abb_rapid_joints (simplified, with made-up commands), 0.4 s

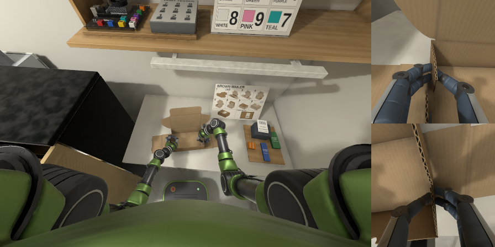R joints -2 4 81 40 -89 90, 462 -136 41, -7 -1 -100, 4 -100 1, 0, tips 0 -8 145, 12 9 147, -12 9 146. L joints -13 -16 83 83 -26 18, 497 105 43, 85 4 -53, 4 -100 0, 0, tips 0 7 145, 12 -8 146, -12 -7 146. Torso joints 761. Base. Head 0 60. Camera 96 0 950, 50 0 -87, 0 -100 0
T_ROB_R: MoveAbsJ [-2.3,4.0,81.0,39.6,-89.1,89.6], v10, fine, tool0;
T_ROB_R: g_MoveTo 0.0;
T_ROB_R: Set_thumb [0.0,-8.1,144.5];
T_ROB_R: Set_index [11.5,9.0,146.8];
T_ROB_R: Set_middle [-11.5,9.0,145.6];
T_ROB_L: MoveAbsJ [-13.3,-16.1,82.7,82.5,-26.5,17.7], v10, fine, tool0;
T_ROB_L: g_MoveTo 0.0;
T_ROB_L: Set_thumb [0.0,6.9,144.5];
T_ROB_L: Set_index [11.5,-8.1,145.6];
T_ROB_L: Set_middle [-11.5,-6.6,146.0];
Set_torso [760.6];
Set_base [0.0,0.0,0.0];
Set_head [-0.1,59.9];

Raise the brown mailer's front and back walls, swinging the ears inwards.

T_ROB_R: MoveAbsJ [-1.9,3.1,88.8,40.4,-94.7,93.7], v80, fine, tool0;
T_ROB_R: g_MoveTo 21.5;
T_ROB_R: Set_thumb [0.0,-22.6,145.5];
T_ROB_R: Set_index [11.5,22.3,146.8];
T_ROB_R: Set_middle [-11.5,22.5,146.7];
T_ROB_L: MoveAbsJ [-13.0,-15.7,81.5,81.0,-27.2,19.6], v30, fine, tool0;
T_ROB_L: Set_thumb [0.0,-20.2,126.9];
T_ROB_L: Set_index [11.5,14.8,133.7];
T_ROB_L: Set_middle [-11.5,15.1,134.2];
Set_base [0.1,0.1,0.0];
